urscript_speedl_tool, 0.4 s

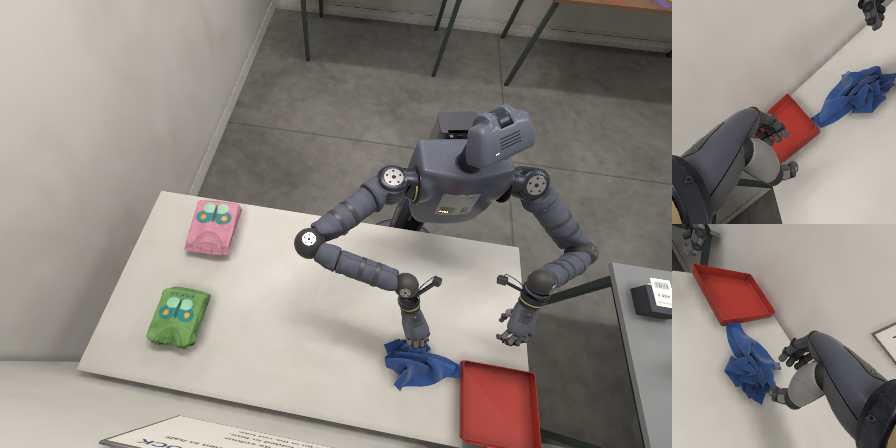R 268 1075 105, 3 100 -8, 37 -9 -93, 41, tips 15 19 124, 21 75 125, 4 75 126, -12 76 121, -28 78 109. L 558 1076 114, -3 100 -8, 31 8 95, 41, tips 14 -19 124, 21 -75 125, 4 -75 125, -13 -75 121, -27 -78 110. Base. Camera 1298, 0 91 42, 100 -1 0

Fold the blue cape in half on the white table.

speedl(in_tool([0.001, 0.001, 0.001, 0.00, 0.00, 0.00]), a=5) # right
rq_move(146) # right
set_thumb([0.000, 0.000, 0.000]) # right
set_index([0.000, 0.000, 0.000]) # right
set_middle([0.000, 0.000, 0.000]) # right
set_ring([0.000, 0.000, 0.000]) # right
set_little([0.000, 0.000, 0.000]) # right
speedl(in_tool([-0.001, 0.001, 0.001, 0.00, 0.00, 0.00]), a=5) # left
rq_move(147) # left
set_thumb([0.000, 0.000, 0.000]) # left
set_index([0.000, 0.000, 0.000]) # left
set_middle([0.000, 0.000, 0.000]) # left
set_ring([0.000, 0.000, 0.000]) # left
set_little([0.000, 0.000, 0.000]) # left
set_base([0.053, -0.003, -0.335])
